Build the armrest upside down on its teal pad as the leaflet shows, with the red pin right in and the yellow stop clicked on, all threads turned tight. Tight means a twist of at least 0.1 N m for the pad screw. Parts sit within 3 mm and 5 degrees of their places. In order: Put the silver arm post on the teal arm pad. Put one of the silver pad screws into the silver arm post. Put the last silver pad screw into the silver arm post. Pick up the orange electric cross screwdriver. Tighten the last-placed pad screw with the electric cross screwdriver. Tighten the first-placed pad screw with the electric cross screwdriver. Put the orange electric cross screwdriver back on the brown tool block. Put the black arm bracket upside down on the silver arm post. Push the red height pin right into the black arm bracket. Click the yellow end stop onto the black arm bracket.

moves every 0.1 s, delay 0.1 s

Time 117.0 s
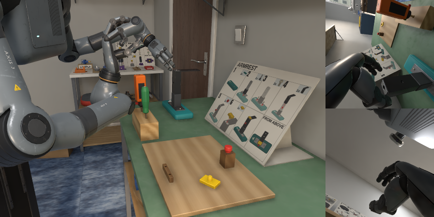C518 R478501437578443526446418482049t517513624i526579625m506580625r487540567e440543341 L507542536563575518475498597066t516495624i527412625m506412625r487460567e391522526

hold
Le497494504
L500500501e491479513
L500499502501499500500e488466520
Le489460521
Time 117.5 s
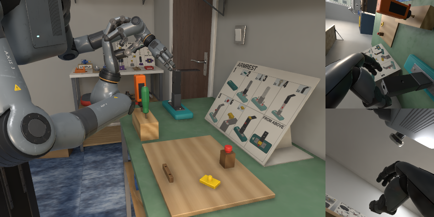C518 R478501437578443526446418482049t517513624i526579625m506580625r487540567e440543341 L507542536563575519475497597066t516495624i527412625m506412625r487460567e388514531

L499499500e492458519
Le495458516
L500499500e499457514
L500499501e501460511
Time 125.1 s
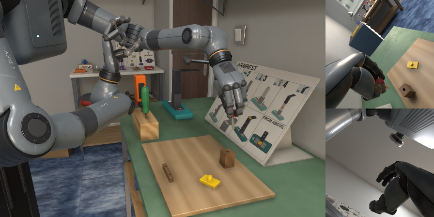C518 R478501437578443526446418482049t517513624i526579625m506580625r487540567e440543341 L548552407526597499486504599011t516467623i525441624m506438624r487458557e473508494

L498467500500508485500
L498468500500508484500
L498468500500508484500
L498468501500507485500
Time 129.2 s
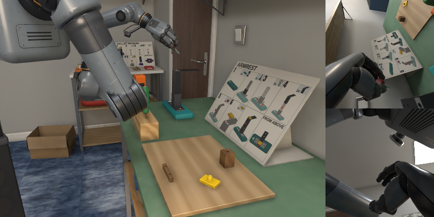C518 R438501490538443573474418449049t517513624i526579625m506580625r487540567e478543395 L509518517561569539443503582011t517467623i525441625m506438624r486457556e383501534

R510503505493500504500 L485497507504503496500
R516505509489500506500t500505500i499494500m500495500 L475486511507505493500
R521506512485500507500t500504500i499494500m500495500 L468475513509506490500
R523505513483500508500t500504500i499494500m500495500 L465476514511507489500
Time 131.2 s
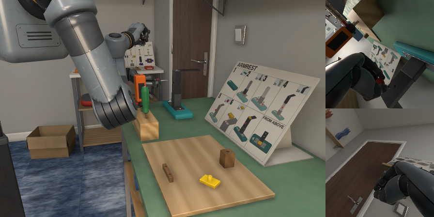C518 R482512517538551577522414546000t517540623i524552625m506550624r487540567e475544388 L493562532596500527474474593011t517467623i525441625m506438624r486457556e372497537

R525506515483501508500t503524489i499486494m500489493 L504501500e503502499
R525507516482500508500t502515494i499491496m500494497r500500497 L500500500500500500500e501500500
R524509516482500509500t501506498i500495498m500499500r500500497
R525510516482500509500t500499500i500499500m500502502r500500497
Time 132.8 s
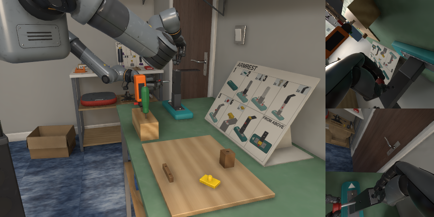C518 R516539538500600500542500591000t517540623i524551625m506549624r487541561e498514429 L494563532596500527474474593011t517467623i525441625m506438624r486457556e373497537

R501503499500500500500
Ri500498499
hold
hold
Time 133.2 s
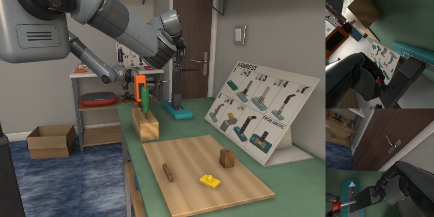C518 R516540538500600500541500591000t517540623i524552625m506549624r487541561e497515429 L494563532596500527474474593011t517467623i525441625m506438624r486457556e374497537

hold
R499500500
R499500501 L499500500
hold
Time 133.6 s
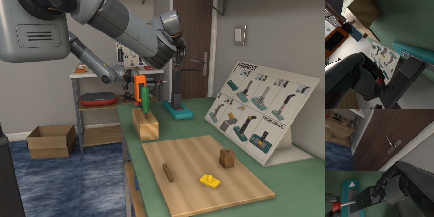C518 R516540538500600500542500591000t517540623i524552625m506549624r487541561e497515429 L494563532596500527474474593011t517467623i525441625m506438624r486457556e373497537

hold
hold
hold
R501503499 L503502501500500499500
R503507498 L506504501501501498500
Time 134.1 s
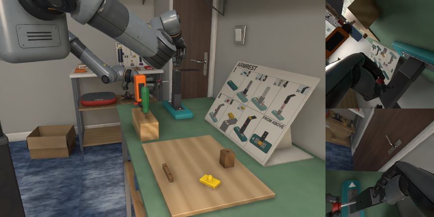C518 R516540538500600500542500591000t517540623i524552625m506549624r487541561e497515429 L494563532596499527474474593011t517467623i525441625m506438624r486457556e374497537

R503510498 L507506501
R502509498 L507505501500501499500
R501508499 L504503501500501499500
R500506500 L501501500
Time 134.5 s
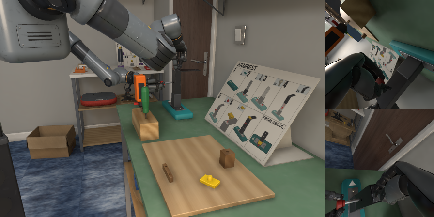C518 R517543538500600500542500591000t517540623i524552625m506549624r487541561e497516428 L497565533597497525475474593011t517467623i525441625m506438624r486457556e378499536

R500508500t502516494i499491497m500494496
R500509500t504528486i499483493m500487492
R501509500t506535479i498480490m500484489r500501498
Rt506534480
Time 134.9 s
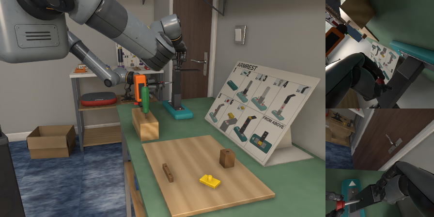C518 R517543538500600501541499591000t516543622i524550624m506547622r487541561e497516428 L497565533597497525475474593011t517467623i525441625m506438624r486457556e378499536

Rm500487491r500501497
Rt506532481
Rr500501498 Lt504466483
hold
L502501502
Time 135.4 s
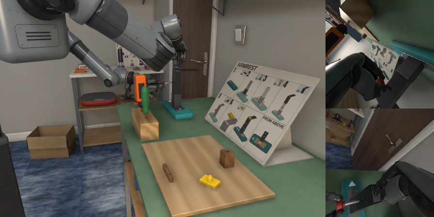C518 R517543538500600501541499591000t516544622i524550624m506546622r486543557e497516428 L497565533597497525475474593011t517467623i525441625m506438624r486457556e378499536

L502502502
Rt505526486i499485493m500490494r500501498 L502502502
Rt503519490i499489495m500494496
Rt502511494i499494497m500498498r500501498
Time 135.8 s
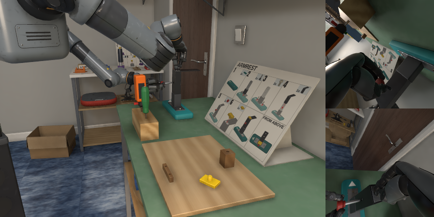C518 R517543538500600501541499591000t516544622i524550624m506546622r486544556e497516428 L497565533597497525475474593011t516467623i525441625m506438624r486457556e378499535

Rt500503497i500498499m500502500r500501498
Rt500497500i500502501m500504502 L502500501
Rr500499502 L504501501
Rt499499500m500503502r500498504 L505501502
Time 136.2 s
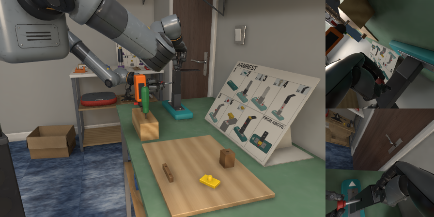C518 R517543538500600501541499591000t516540622i524550624m506549623r486544555e497516428 L497565533597497525475474593011t516467623i525441625m506438624r486457556e379500535

Rr500498505 L506501502
L506501503
Rr500499502 L506501502
L506501502
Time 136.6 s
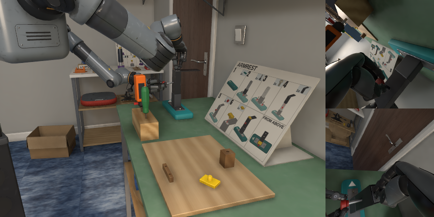C518 R517543538500600501541499591000t515539622i524550624m506551624r487542559e497516428 L499565534597497525475474593011t516467623i525441625m506438624r486457556e381500535

Rr500500501 L506501502
Rm500499500r500500501 L506500503
Rt501502499 L506500503
Rt501502500i500502501 L506501502
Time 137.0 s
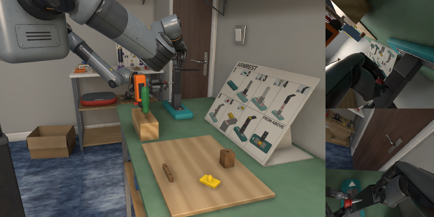C518 R517543538500600501541499591000t515539622i524550624m506551624r487541561e497516428 L502565535597497525475474593011t516467623i525441625m506438624r486457556e383500534

L506501502
Ri500502500 L506501503
Rt502509498i500498499m500497499 L506501503
Rt504523490i499491495m500490494 L506501502
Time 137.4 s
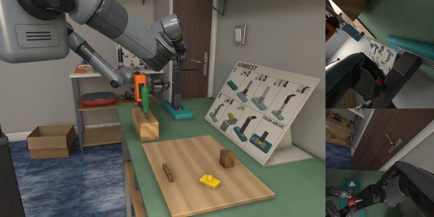C518 R517543538500600501541499591000t515539622i524550624m506550624r487541561e497516428 L504565535597497525475474593011t516467623i525441625m506438624r486457556e385501534

Rt506534482i499483492m500484490r500501499 L506501502
Rt506534481i499482491m500484489r500501498 L506501503
Rr500501497 L506501503
L505501502
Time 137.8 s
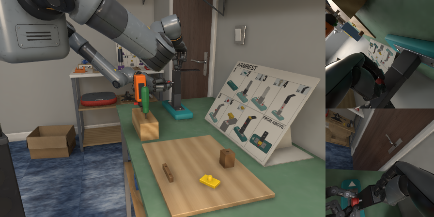C518 R517543538500600501542499591000t515545621i524550624m506549623r487542560e497516428 L506565536597497525475474593011t516467623i525441625m506438624r486457556e387501533

Rr500501498 L505501502
L504501502
L504501502
Rt507528484i499484492m500486491r500501498 L504501502
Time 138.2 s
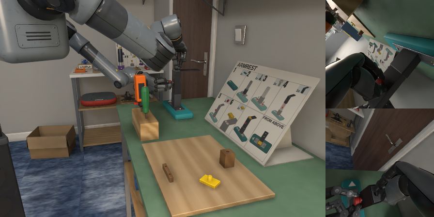C518 R517543538500600501542499591000t515545621i524550624m506549623r486543557e497516428 L507565536597497525475474593011t516467623i525441624m506438624r486457556e388501532

Rt506521489i499488494m500490494 L504501502
Rt505514493i499492496m500494496r500501498 L504501502t506466484
R501501501500500500500t503506497i500496499m500498499r500501498 L501501501
Rt502498500i500500501m500501501r500501498
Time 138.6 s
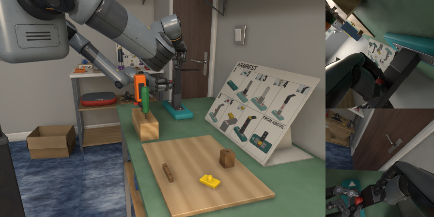C518 R517543538500600501542499591000t516544621i524551624m506549624r486544555e497516428 L508565536597497525475474593011t516467623i525441624m506438624r486457556e389501532

Rt501496500i500501501m500502501r500499500
Ri500502500m500502501r500499503
Rr500498504
Rr500499505
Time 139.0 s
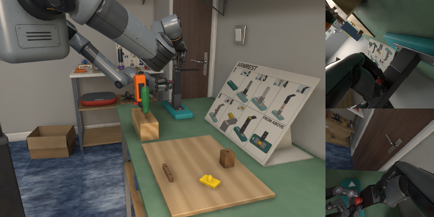C518 R517543538500600502542498591000t516539621i524550625m506551624r486543556e497516428 L508565536597497525475474593011t516467623i525442624m506438624r486457556e388501532

Rm500501500r500499503 Lt506467485i498519492m500519491
Rm500500501 L501501502t503483494i499509496m500510496
Rm500499500r500499501 Lt500501500i500499500m500501500
Lm500499500
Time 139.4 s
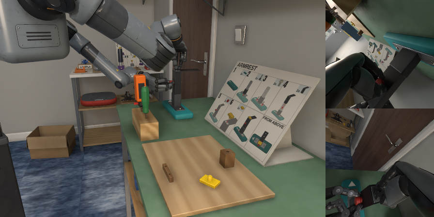C518 R517543538500600502542498591000t516538621i524549625m506551624r487541560e497516428 L508565536597497525475474593012t516468623i525441624m506438624r486457556e389501532

Rr500500501 Lt500501500i500498500m500498500
Lt500501500i500498500m500498500
Rt502502500i500503501 L501501501t500503500i500497500m500497500
Lt500509500i501488500m500491499r500502504
